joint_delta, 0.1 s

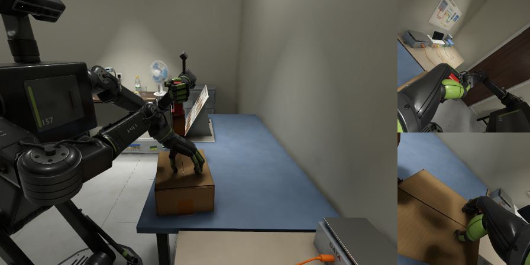R joints 73 6 -85 97 39 -79 67, 458 120 119, 0 0 -100, 91 41 0, 55, tips 15 15 124, 21 84 125, 4 86 125, -12 88 121, -27 90 109. L joints 21 48 9 112 126 -79 44, 354 200 364, -49 -86 -12, -87 48 8, 0, tips 36 -63 103, 20 -37 73, 6 -34 73, -9 -30 70, -22 -28 69. Torso joints 428. Base. Camera 693 -456 498, -28 89 -37, 95 31 0

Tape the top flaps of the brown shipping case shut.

R495501494499497502501508t500493500i500503500m500500500r500500500l500500500 L541497457502482514515500t499489493i501492479m500491478r498491477l499490475 B500500500
